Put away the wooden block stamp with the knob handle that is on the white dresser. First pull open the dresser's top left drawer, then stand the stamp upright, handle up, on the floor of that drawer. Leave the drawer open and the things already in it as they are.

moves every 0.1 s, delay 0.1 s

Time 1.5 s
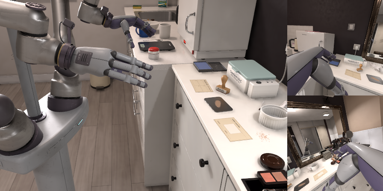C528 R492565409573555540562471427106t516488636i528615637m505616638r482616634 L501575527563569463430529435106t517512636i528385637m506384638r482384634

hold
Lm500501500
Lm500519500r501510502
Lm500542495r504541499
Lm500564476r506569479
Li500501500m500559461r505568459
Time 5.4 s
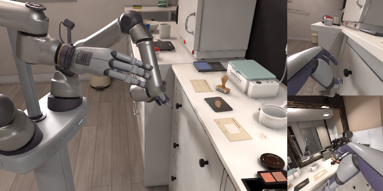C528 R492565409573555540562471427106t516488636i528615637m505616638r482616634 L531654525567572519523504403022t517479637i525419638m506463598r489470588

L521511505t500499500i500501500m500501500r500500501
L524513505m500499501
L521511504m500499502
L514507503
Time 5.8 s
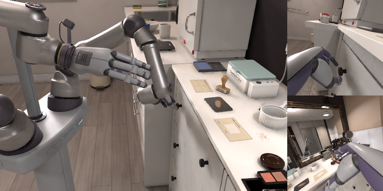C528 R492565409573555540562471427106t516488636i528615637m505616638r482616634 L540658527567572519523504403016t517476637i525422638m505464598r489470588

L508503502
hold
hold
Lt500497500i500503500
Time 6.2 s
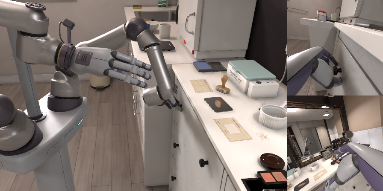C528 R492565409573555540562471427106t516488636i528615637m505616638r482616634 L544660528567572519523504403018t516477637i525421638m505464599r489470589

Lt500494500i500505500
hold
Lt500495500i500505500
Lt500496500i500505500
Lt500496500i500505500
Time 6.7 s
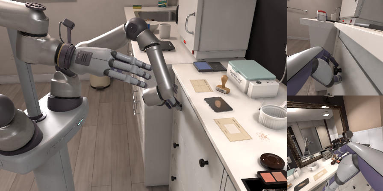C528 R492565409573555540562471427106t516488636i528615637m506616638r482616634 L544660528567572519523504403010t517471637i524426638m505464599r489470589

Lt500496500i500505500
Lt500496500i500500499
Lt500499500i500499500
Lt501489497i499513496m500501497r500500497
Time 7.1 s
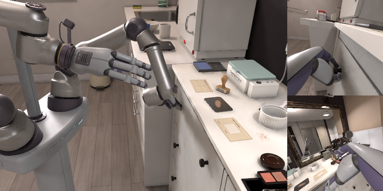C528 R492565409573555540562471427106t516488636i528615637m506616638r482616634 L544660528567572519523504403004t517467637i524429638m506464599r489470589

Lt502479492i498525491m500502495r500502495
Lt503471488i498531486m500502495
Lt502470487i497529485m500502495r500501495
L497501499t501471486i497530483m500502495r500501495
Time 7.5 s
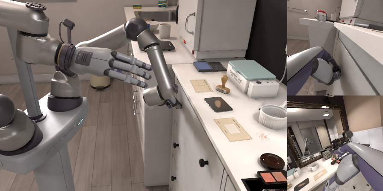C528 R492565409573555540562471427106t516488636i528615637m505616638r482616634 L544660528567572519523504403000t519460635i523437636m506466594r489472583

Lt501468484i497533480m500502495r500501495
Lm500502495r500501495
Lm500502495r500501495
Lm500501495r500501495
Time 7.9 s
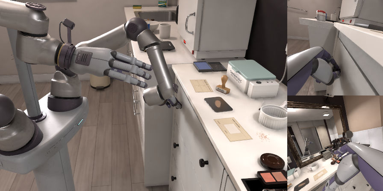C528 R492565409573555540562471427106t516488636i528615637m505616638r482616634 L544660528567572519523504403000t519459635i523438636m506467589r489472578

L492502498m500501495r500500495
L487502498m500501495
L480502498m500501495r500499497
L474502497
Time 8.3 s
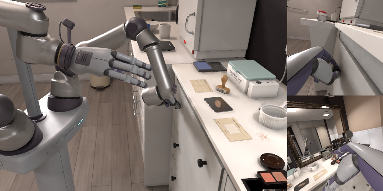C528 R492565409573555540562471427106t516488636i528615637m506616638r482616634 L541660528567572519523504403000t519459635i523437636m506469583r489473572

L468502496m500500497
L464503496
L459503496t500470485m500499498
L455503495
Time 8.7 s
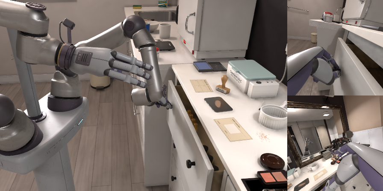C528 R492565409573555540562471427106t516488636i528615637m505616638r482616634 L531660527568571518522504403000t520458634i523438636m505469580r489472571

L454503495
L454503495
L454503496
L454503496t498470485i497532481
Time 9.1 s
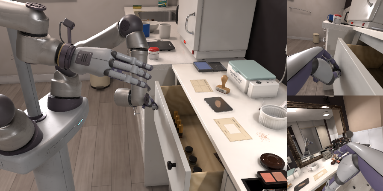C528 R492565409573555540562471427106t516488636i528615637m506616638r482616634 L513659525568571519523504403000t520459635i523438636m505468579r489472571

L454504496
L454504495t501468484
L455505495
L455505496
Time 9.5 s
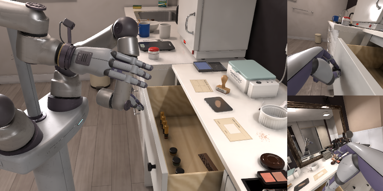C528 R492565409573555540562471427106t516488636i528615637m506616638r482616634 L495659523568571519523504403000t521459635i523438636m505468579r489472571

L458504496
L461504496
L468505497
L472505497
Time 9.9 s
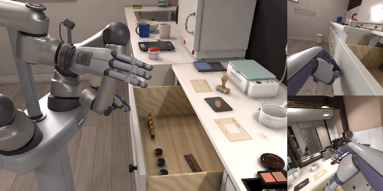C528 R492565409573555540562471427106t516488636i528615637m505616638r482616634 L479659522568571519523505403000t521459635i523438636m505468579r489472571

L478505498
L483505499
L490504499
hold
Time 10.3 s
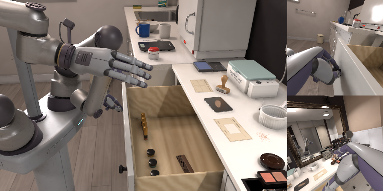C528 R492565409573555540562471427106t516488636i528615637m505616638r482616634 L472659522568571519522505403000t521459635i523438636m506468579r489472571

hold
L499502500t500476490i498525487
L500500500t500491497i499509496
Lt501501500i500499500
Lt502501500i500498500
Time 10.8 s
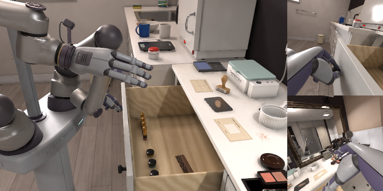C528 R492565409573555540562471427106t516488636i528615637m505616638r482616634 L472659522567572519523505403000t519459635i523438636m505468579r489472571

Lt502502500i500498500
Lt501502500i500498500
Lt500509500i501494500m500500503r500500503
Lt498518501i501485501m500498510r500499509
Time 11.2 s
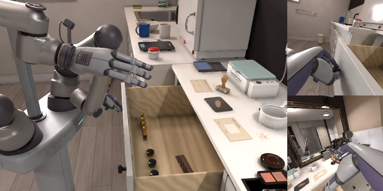C528 R492565409573555540562471427106t516488636i528615637m505616638r482616634 L472659522567572519523505403000t520461635i524434637m506468579r489472571

L500500500t497524502i502480501m500498513r500499510
Lt496522502i501488501m500497513r500498510
Lt497516501i500497501m500497509r500498509
L499497499t499511500m500498506
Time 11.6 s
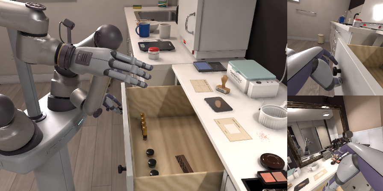C528 R492565409573555540562471427106t516488636i528615637m505616638r482616634 L472659522567572519523504403026t516484636i525416638m505466593r489471583

L496492498t500506500i500501500m500499504r500499504
L493485497t501497501
L491479497t501491501
L491470495t501491500
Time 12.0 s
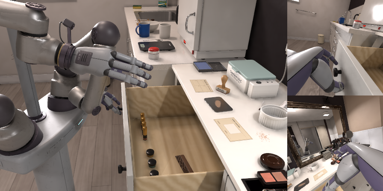C528 R492565409573555540562471427106t516488636i528615637m506616638r482616634 L470655521567572519523504403033t515491637i525417638m505464598r489469588

L492460492500501500500t501494500
L495454490499504500500
L499450489499506501500
L507449490499508500500
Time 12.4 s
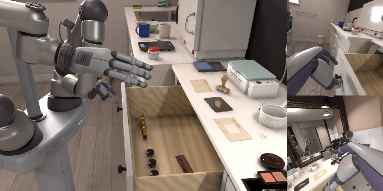C528 R492565409573555540562471427106t516488636i528615637m506616638r482616634 L467639517567572516520504402024t516482637i525417638m505464598r489469588

L519452491499509500500
L531458493499510499500t500502500i500498500
L541466495499511499500
L548473497499512499500t500501500
